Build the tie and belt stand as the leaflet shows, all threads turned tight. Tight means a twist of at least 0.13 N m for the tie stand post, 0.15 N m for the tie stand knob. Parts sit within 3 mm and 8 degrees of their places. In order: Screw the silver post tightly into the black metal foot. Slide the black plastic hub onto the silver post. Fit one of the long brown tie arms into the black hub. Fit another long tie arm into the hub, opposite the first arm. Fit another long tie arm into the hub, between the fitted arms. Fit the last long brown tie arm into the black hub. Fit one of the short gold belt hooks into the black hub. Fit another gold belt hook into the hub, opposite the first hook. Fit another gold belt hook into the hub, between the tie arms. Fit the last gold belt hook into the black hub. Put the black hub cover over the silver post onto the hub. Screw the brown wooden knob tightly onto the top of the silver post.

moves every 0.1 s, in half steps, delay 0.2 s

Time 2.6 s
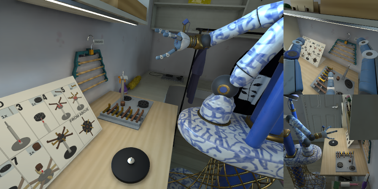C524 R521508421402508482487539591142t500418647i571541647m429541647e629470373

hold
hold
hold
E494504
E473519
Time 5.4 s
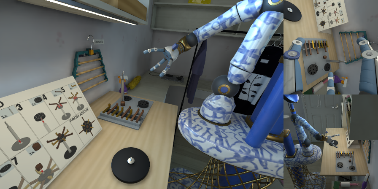C524 R517542422427563475441459569142t500418647i571541647m429541647e613465385

R477576558602378475500
R465560556590378477500
R456546547578384479500
R448536539566394482500
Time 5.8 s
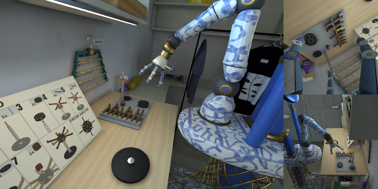C524 R514564433459591492419460458142t500418647i571541647m429541647e595464395

R450528527551410487500e453514524
R458520518537430490500e467512521
R472512511526454495500
R484504504514478497500
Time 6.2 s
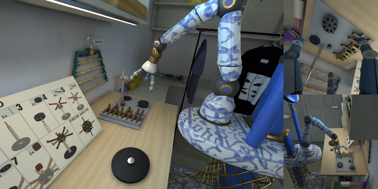C524 R504573442471595511479504402142t500418647i571541647m429541647e581467401

R496500500504494499500
hold
hold
hold
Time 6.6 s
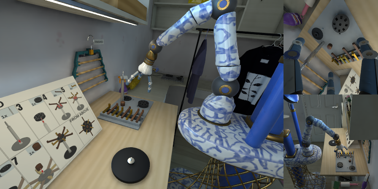C524 R499575443471594515502517401142t500418647i571541647m429541647e577468403

R485510510493500488500t500502500i499499500m501499500
R467518519486500475500t500507500i494496500m506496500
R450518527486500475500t500512500i490494500m510494500
R447512529491500482500t500511500i490495500m510495500
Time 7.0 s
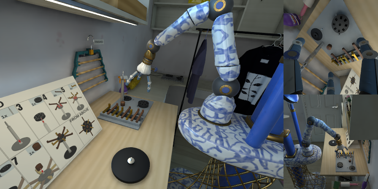C524 R497576445477597512503513401142t500420647i570540647m430540647e575470405

R454506526t500509500i491495500m509495500
R463502520t500506500i491495500m509495500
R479498512t500505500i491495500m509495500
Rt500505500i491495500m509495500
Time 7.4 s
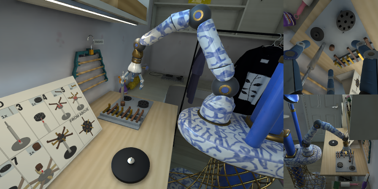C524 R487579450488599506504507400117t500433647i558533647m442533647e560478413

Rt500506500i491495500m509495500
Rt500507500i490494500m509494500
Rt500508500i490494500m510494500
Rt500508500i490494500m510494500
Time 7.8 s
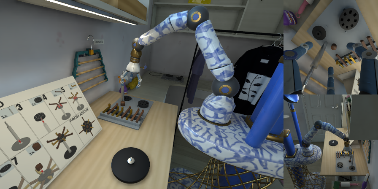C524 R485579451487599506504507400096t500440647i547527647m453527647e558480414

Rt500508500i490494500m510494500
Rt500508500i490494500m511494500
Rt500510500i495497500m505497500
Rt500512500i495497500m505497500
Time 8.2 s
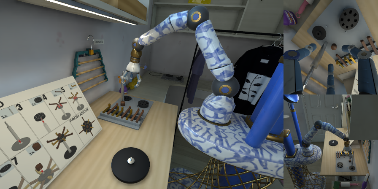C524 R485578451487599506504507400071t500450647i535520647m465520647e558480414

Rt500512500
Rt500506498i489494497m511494497
Rt500502500i499500500m501500500
Rt500502500
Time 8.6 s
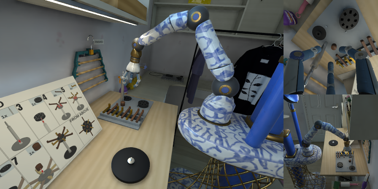C524 R485578451487599506504507400052t500464647i529516647m471516647e558480414

hold
Ri502501500m498501500
hold
hold
hold
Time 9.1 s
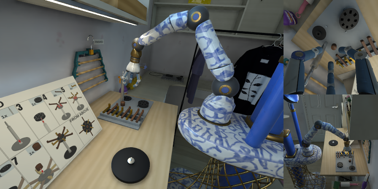C524 R485578451487599506504507400050t500467647i528517647m472516647e558480414

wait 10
R482502503493500488500
R462504506490500478500
R452506514491500482500
R454502519495500491500
R461500521
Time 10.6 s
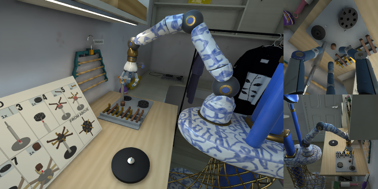C524 R481579452496600502504502400050t500467647i528517647m472516647e552485416

R467504519
R480512510
R493516503
R498510501
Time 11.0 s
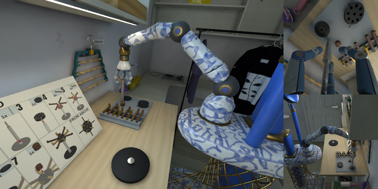C524 R472580456500600500504500400050t500467647i528517647m472516647e543495421

hold
hold
Rt500503500i498498500m502498500
Rt500508500i493496500m507496500
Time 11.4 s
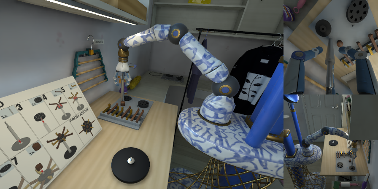C524 R471582456500600500504500400050t500467647i528517647m472516647e542497421

Rt500512500i490494500m510494500
Rt500512500i489494500m511494500
Rt500512500i489494500m511494500
Rt500505498i493496497m507496497
Rt500512494i485491491m515491491
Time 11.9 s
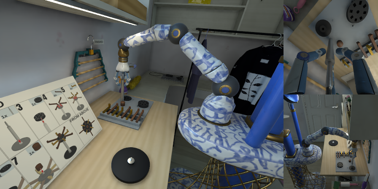C524 R471582456500600500504500400029t500478647i520511647m480511647e542497421

Rt500517490i478487485m521488486
R502496499i479488487m519489488
R502484499t500513494i484490491m515492492
R500472500
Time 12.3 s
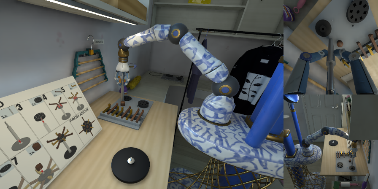C524 R471582456500600500504500400016t500484645i514509645m486507645e542497421

R500468500
R500468500i484489490m515492491
R500478500t500515492i481488488m518491489
Rt500517491i479486486m520489487
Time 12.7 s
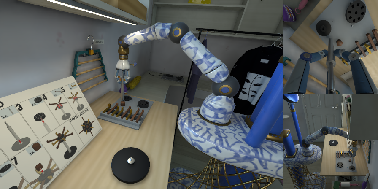C524 R471578456500600500504500400016t500484646i514509646m486507645e543496421

Rt500519490i477485484m522488485
hold
hold
R505496502506490511500t500518490
R511494502512476521500
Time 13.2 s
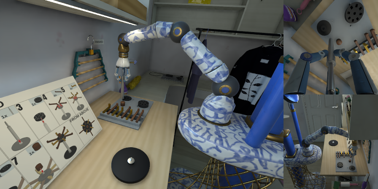C524 R471575456500600500504500400016t500484645i514509646m487508645e543495421

R517490487516462526500
R517488466521454526500
R521482430517452517500
R523474402510456505500
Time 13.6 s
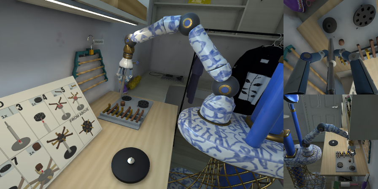C524 R473574455483598508525512404016t500484645i514509646m487508645e552486418

R523474389506460498500
R524476386502462495500
R523474385502464493500
R522474387501468491500
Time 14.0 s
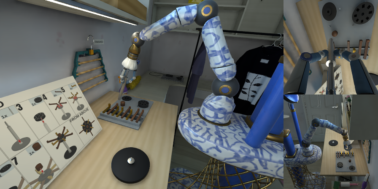C524 R478569433475596508554521419016t500484645i514509646m487508645e564475408

R521476385499468492500
R523476385499468492500
R523476385499468492500
R522480383498468490500
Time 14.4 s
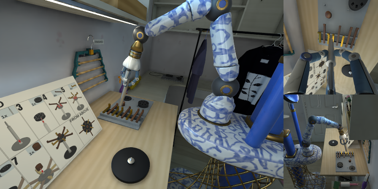C524 R483564407478598504574519436016t500484645i514509646m487508645e571470400

R520484383498468490500i477484483m521488486
R520488383499468492500
R520492383501468491500
R520496382501466491500
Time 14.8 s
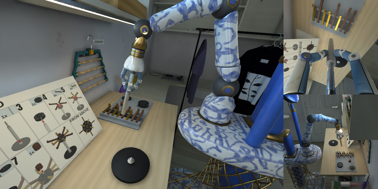C524 R489560381484599500589514457016t500484645i514508646m487507645e574468395

R519508384501468491500
R519516386503470490500
R517524391502470489500e455520466
R516528400502472489500e452524463
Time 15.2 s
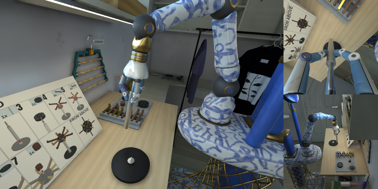C524 R494561355491600499598508480016t500484645i514508646m487507645e570470390

R514530418501478491500
R511530438500484496500
R506532466501490497500
R503532486
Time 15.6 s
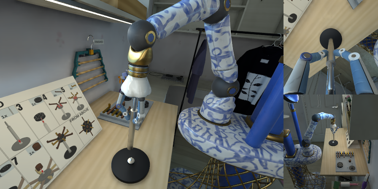C524 R498567335499600500600501500016t500484645i514508646m487507645e560475382

R501520497
R500504500
hold
hold
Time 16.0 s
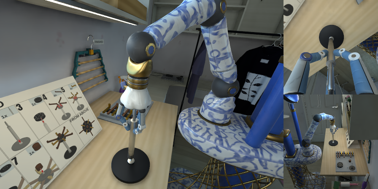C524 R498573331500600500600500503016t500484645i514508646m487507645e556478380

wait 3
R503504503
R506510504
R505512502
R502514499
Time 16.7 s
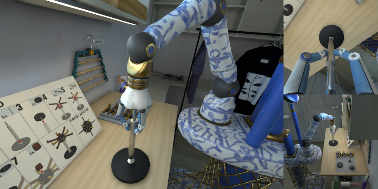C524 R499573331500600500600500503016t500484645i514508646m487507645e556478380

R500514500
R498512501
hold
Rt501519489m520489488
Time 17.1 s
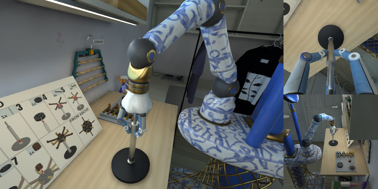C524 R499577332500600500600500503016t500484645i514508646m487507645e555478380

hold
hold
R501502497498544501500t501516491i480486486m516491490
R501502497498590501500t501514492i482487488m514492492
R501502497498604501500t501513494i483489490m511493494
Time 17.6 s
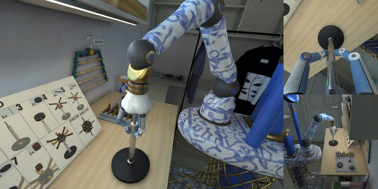C524 R499577332500600500600500502015t500484645i515508646m488507645e555478380

R501502497500604500500t501512494i484490491m509493495
R503502497500606500500t501512495i485492492m508494496
R503502497498606501500t501511495m508495496
R503502497498606501500t501511494i486493492m507496496
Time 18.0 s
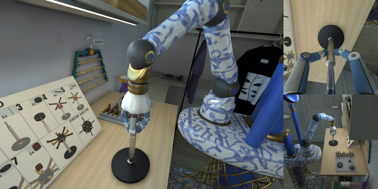C524 R499577332500600500576500435016t500483646i516507646m488507645e557478376

R503502497498606501500t501511495i487493493m507496497
R503502497498608501500t501511495
R503500497500606500500
R502500495500606500500t501511495e512500474
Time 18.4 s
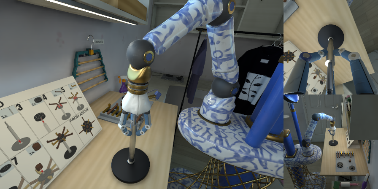C524 R499577332500600500505500400017t500482646i515507645m487507645e559477373

R504502494498606501500t501511495i489493494
R504500494498606501500t501511495
R502500495498606501500t501511495m509497496
R502500495498606501500
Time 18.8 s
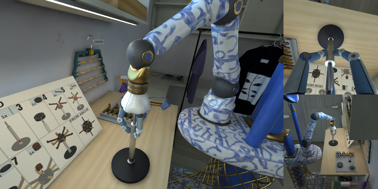C524 R499577332500600500431500427017t500482646i513507645m485506646e562477368

R504500494498606501500
R504500494498606501500
R502500495498606501500
R502500495498608501500i491491494m511493495
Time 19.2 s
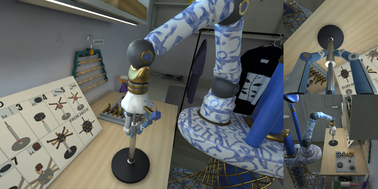C524 R499578332500600500400500500017t500484645i513508645m484508646e564477365

R502500495498606501500
R502500495498604501500m510491495e512504474
R502500495498606501500
R502500495498608501500
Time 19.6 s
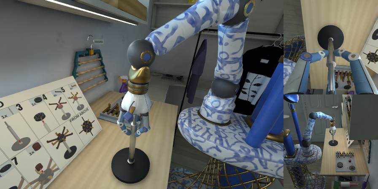C524 R499578332500600500431500572017t500485645i514508645m485511646e566477361

R502500495500606500500i488492493m509489494
R502500495500606500500
R504500494498598501500
R504498494498560501500
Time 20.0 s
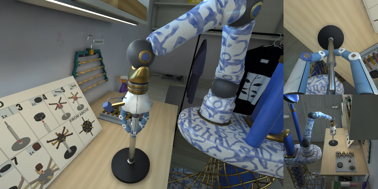C524 R499578332500600500505500600017t500485645i515508646m486511646e568478356

R502498495500520500500t501507497i487494494m507488495
hold
Rt501508496i486495493
R504500494t501506497i489496495m506493496
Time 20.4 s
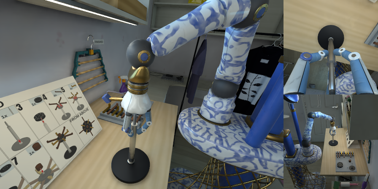C524 R499578332500600500549500587017t500485645i516507646m487510646e569479354

Rt500502499i496498499m502497499
Rt500499500i501500500m500501500
Rt500499500i501500500m499501500
Rt500498500i501500499m498501500
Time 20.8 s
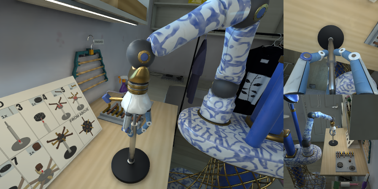C524 R499578332500600501550500587017t500484645i516508646m486510646e569479354

Rt500497500i500500499m497501500
Rt500497500i500501499m497502500
hold
hold
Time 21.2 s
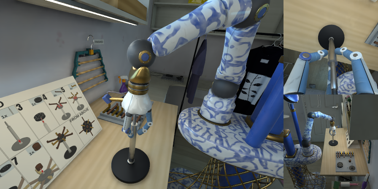C524 R499578332500600500549500587023t500482645i520510647m485511646e569479354

Rt500499500m499500500
R502500499500494500500
R503500501500456500500
R501500502500416500500i499499499
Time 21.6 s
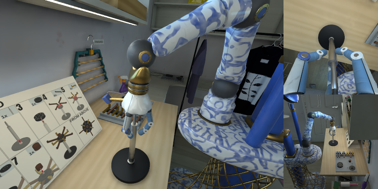C524 R499578332500600500549500587027t500480645i520510646m483513646e569479354

R500500500500400500500
R500500500500398500500
R500500500499400498500
R500498500499400498500
